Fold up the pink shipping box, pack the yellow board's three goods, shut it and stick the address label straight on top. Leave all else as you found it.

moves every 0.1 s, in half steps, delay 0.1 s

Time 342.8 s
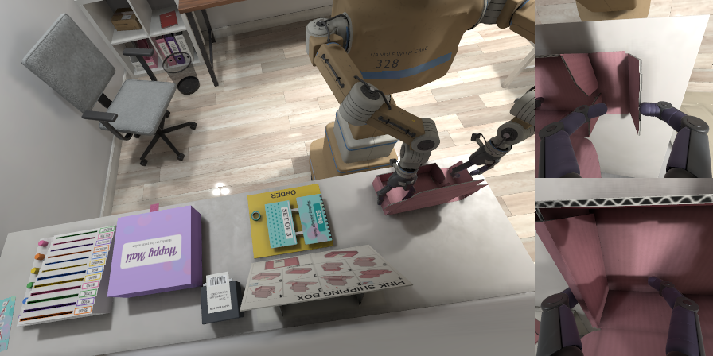C562 R585734334496596471599507509076t500452646i500544647e545642373 L646724350488599489598513513038t500525628i500470631e690632392

Ri500513500 L560516512t500502502
Rt500503500 L560540512t500506502e536518514
Ri500512499 L544560509t500506502
L521564504
L487542501499500503500t500502500
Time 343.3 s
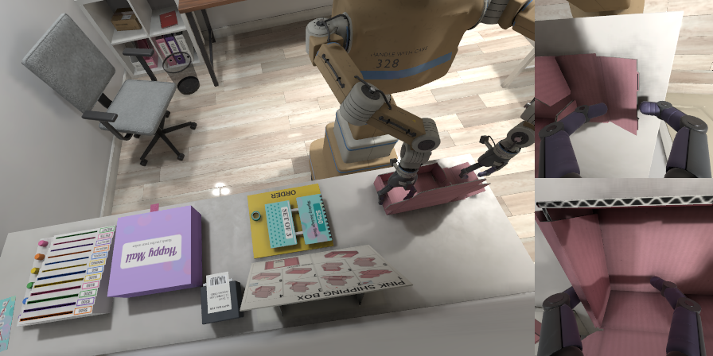C562 R586734334496596471599507509076t500455646i500547646e545642373 L659736352487599490598514514043t500529630i500470631e697638395

Rt500499500i500510500 L461510497498502508500
L449494495497502511500
Ri500509501 L450488494496500514500
L458478494498500520500
Ri500508501 L461468497496502525500
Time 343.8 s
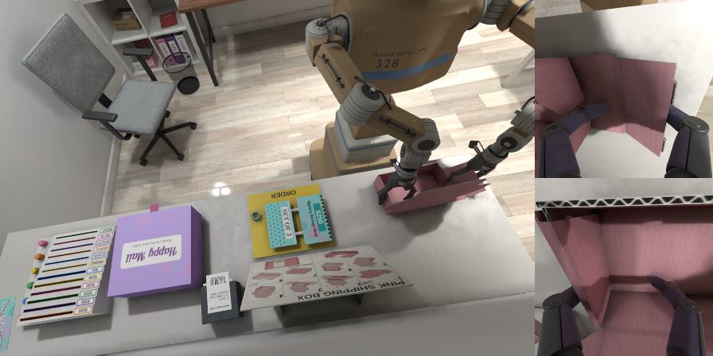C562 R586734334496596471599507509076t500454646i500547646e545642373 L647735350476596488596525513044t500531630i500470631e696641394

L464462498497502523500
L464460498497502518500t500501501i500501500
Rt500502500i500499501 L460458495496502516500t500498500i500505499
Rt500506500i500491500 L459460496497502518500t500495499i500508497
Rt500508499i500488499 L456464495497502518500t500496499i500498500e500492500
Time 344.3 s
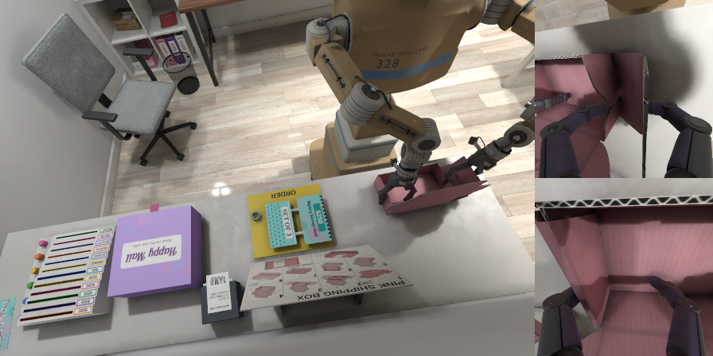C562 R586734334496596471599507509075t500454646i500545647e545642373 L638726349459590485590542510042t500533630i500474630e701639397

Rt500507500i500490500 L454470496498502517500t500496500e495500496
Rt500506500i500494500 L450486497500502507500e476500486
Rt500504500i500498501 L456506495499500494500e457502474
Rt500503500i500499501 L464516498492498482500e453502474
Rt500502500i500500501 L475522501487498477500e456504479
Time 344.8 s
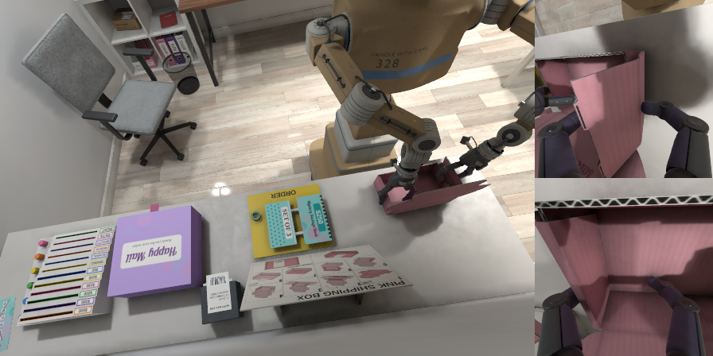C562 R586734334496596471599507510071t500455646i500542646e545642373 L627725347461590482591541508044t500530630i500470631e694639393

Rt500501500i500501501 L487516501489498485500e471504486
L494504501
Ri500502501
Rt500501500
Lt500497500i500501500
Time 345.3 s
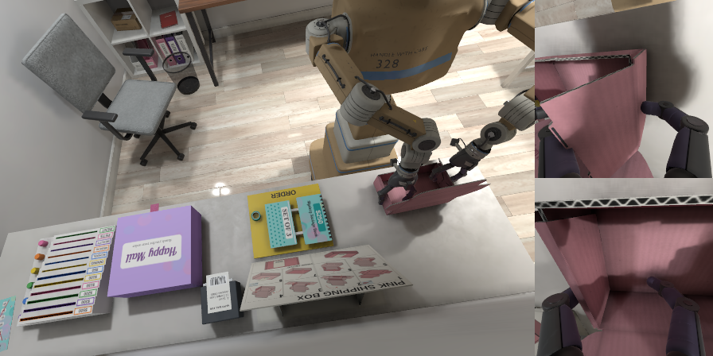C562 R586734334496596471599507509071t500454646i500542646e545642373 L626726347465591478592537508044t500530630i500470631e691639392

L512490505t500498500i500505500
L536478507t500499500
Ri500503501 L555468508i500505500
L563462505499502503500t500496499i500503499
Rt500501500 L564458500t500491496i500510495
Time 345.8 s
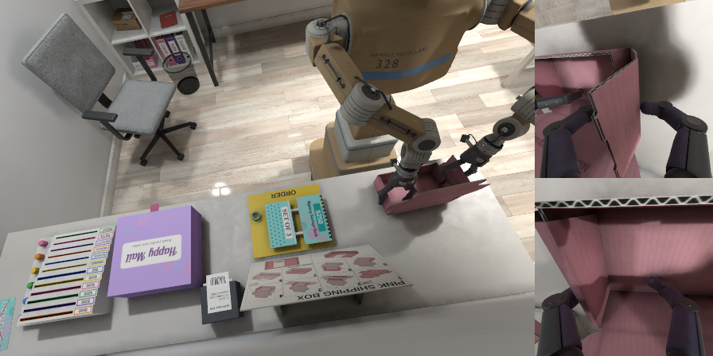C562 R586734334496596471599507509071t500454646i500542646e545642373 L636721348464591478592538507037t500529630i500475630e700635396

L566456499500502504500t500484493i500519490
L569460495499500505500t500486495i500519491
L569472495495502507500t500504504i500492505e544490537
L567490496493502508500e539500535
L561512497492502509500t500509504i500486507
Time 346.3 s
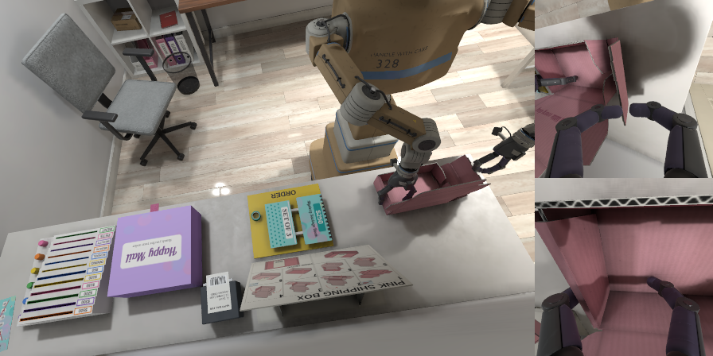C562 R586734334495596471599508509071t500454646i500542646e545642373 L654713346458588476590544504022t500521629i500482629e713632406

L543534498491502508500
L521554500490502506500
L504546500490500503500
L499522503
L498502504
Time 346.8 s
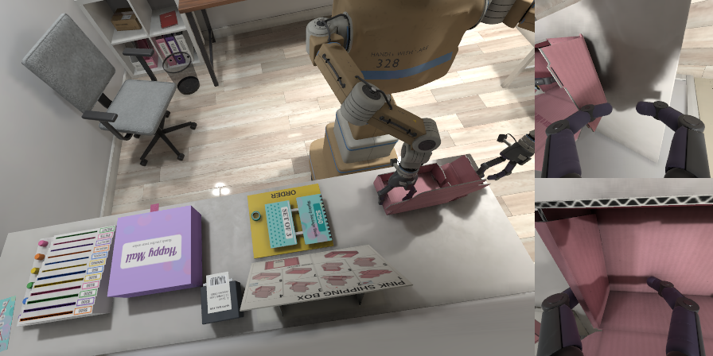C562 R586734334496596471599508510071t500454646i500542646e545642373 L661723346454584470588548500031t500524630i500477631e718640411

hold
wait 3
L496496500
hold
hold
L494498501499502503500
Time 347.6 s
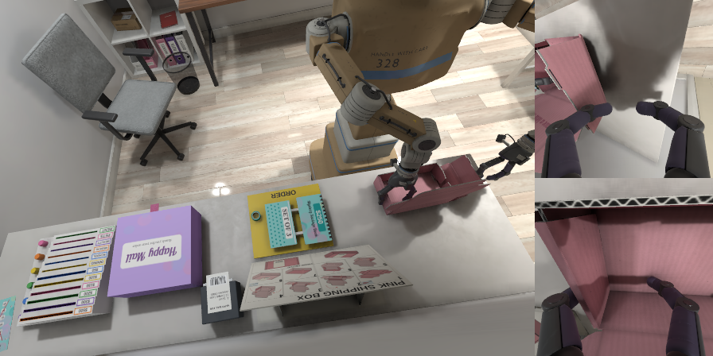C562 R586734334496596471599508509072t500454646i500542646e545642373 L660723346454584470588548500031t500524630i500477631e718640411

L475502501498504513500
L454506501497504523500
L446506499495506528500
L447506496494506526500
L448508498495506524500
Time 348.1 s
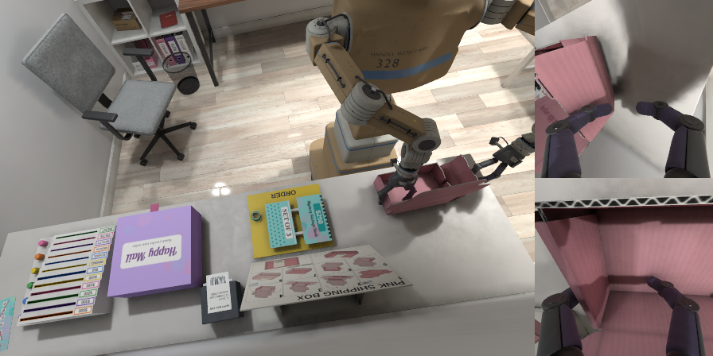C562 R586734334495596471599508509072t500454646i500542646e545642373 L651724345440574471578562496031t500524630i500477631e717647410

L450506497495504519500i500499500
L454504496496502514500
L453500495498502508500
L452496493500500500500e473500474
L452496493501498490500
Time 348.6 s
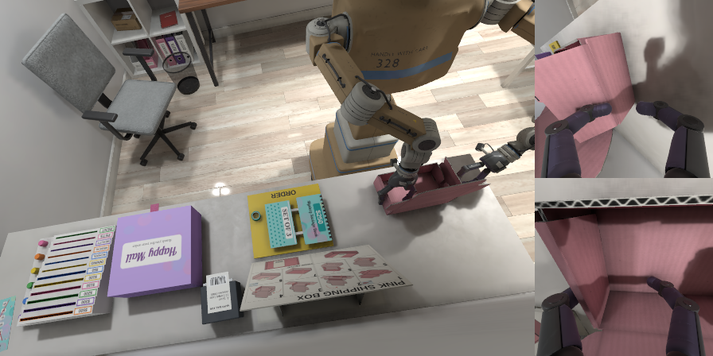C562 R586734334495596471599508509072t500454646i500542646e545642373 L638726344430565471569571492031t500524630i500476630e712652407

L455494494502494480500
L455494494506492474500
L458498494505492469500i500494506
L463504496506492467500i500490509
L474510499504492467500i500488511
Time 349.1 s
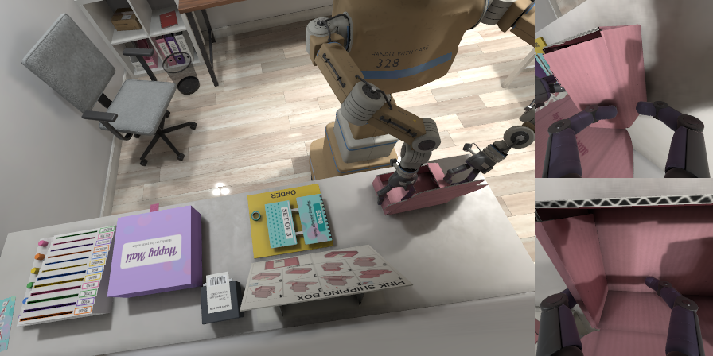C562 R585734334495596471599508509071t500451646i500539646e545642373 L628725341448580470584555499026t500524630i500481627e702645397

L487510498503490468500i500489508
L494506497503490468500i500494504
L494508497503492468500
L495512499504492470500t500496499i500495501
L497516499505492472500t500494499i500502499
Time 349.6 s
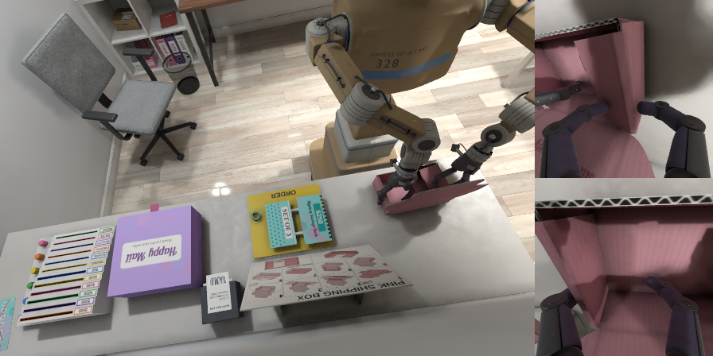C562 R585734334495596471599508509071t500451646i500539646e545642373 L627727341470590469594533506040t500526630i500470634e687640390

L499520498505494476500i500504498
L497524499507494480500t500496500
L498524501509494483500t500496499i500505498
L497522502507496484500t500496499i500504499
L498520501507496484500t500495499
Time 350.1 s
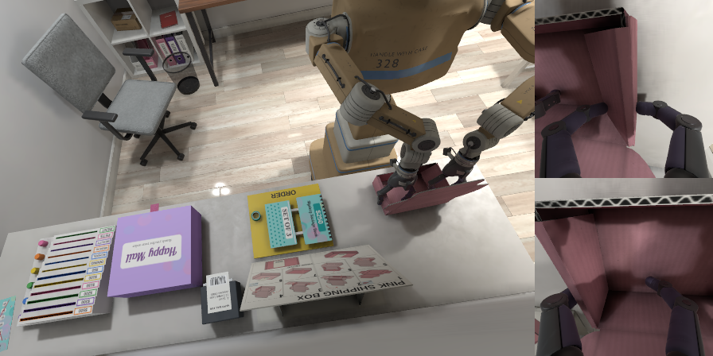C562 R585734334495596471599508509071t500451646i500539646e545642373 L628733340489596474598514513034t500523629i500472632e673641387

L498516501507496484500t500493498i500505496
L497510502t500492498i500506496
Lt500492498i500506496
Lt500492498i500505498
L495500503500500500500t500492497
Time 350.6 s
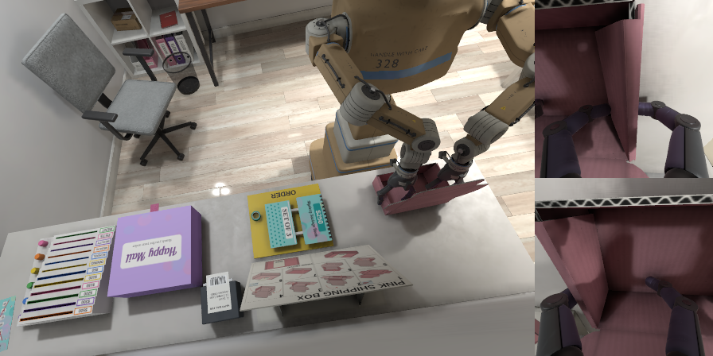C562 R585734334495596471599508509071t500451646i500539646e545642373 L628736340498597477599505515027t500520629i500476629e666642387

Lt500492497i500504499
Lt500492497i500504499
Lt500493498i500501501
Lt500495499i500497502
Lt500497499i500495502
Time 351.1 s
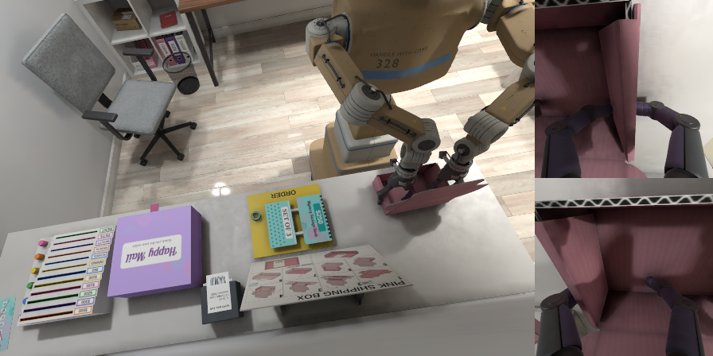C562 R585734334495596471599508509071t500451646i500539646e545642373 L629736340499597477599505515025t500519629i500478629e666642387

L495500503500500500500t500492497i500503499
L498500504t500489494i500511495
L499500503501500497500t500486494i500515494
L499500503t500486494
L498498504499500503500t500486494i500508499e503496501
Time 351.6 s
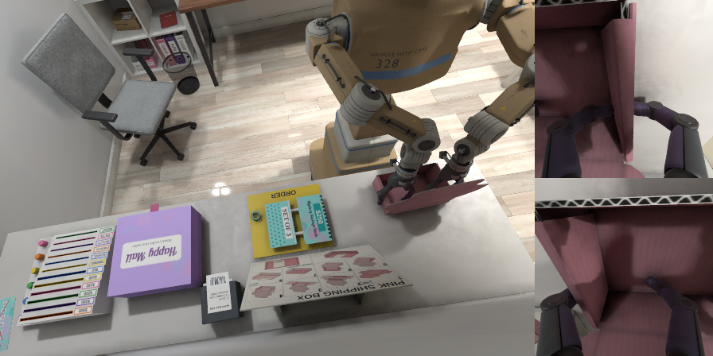C562 R585734334495596471599508509071t500451646i500539646e545642373 L630736340500597477599504515015t500515628i500484627e666642387

L496498505499502510500t500486493i500506500
L495496503496504514500t500485492i500507499
L495496503497504515500t500485492i500509498
L492494502498504517500t500484491i500511496
L492494502497504518500t500484491i500512495
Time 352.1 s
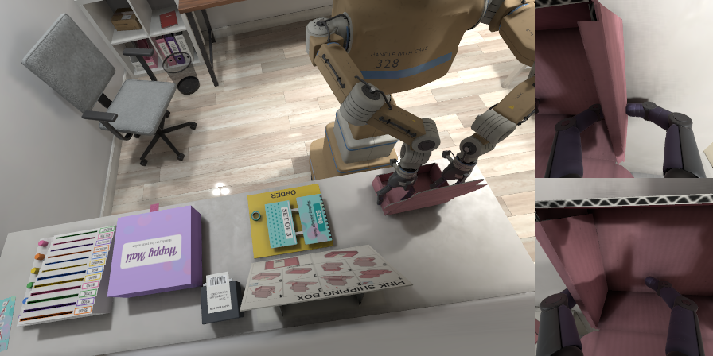C562 R585734334495596471599508509071t500451646i500539646e545642373 L631736340491597476598513513005t500509628i500487628e675642388

L492494502495506519500t500484489i500513493
L492494502496506521500t500486490i500512494
L492492502497506523500t500488491i500509495
L492492502497506523500t500489493i500507497
L491492501497504518500t500491494i500505497
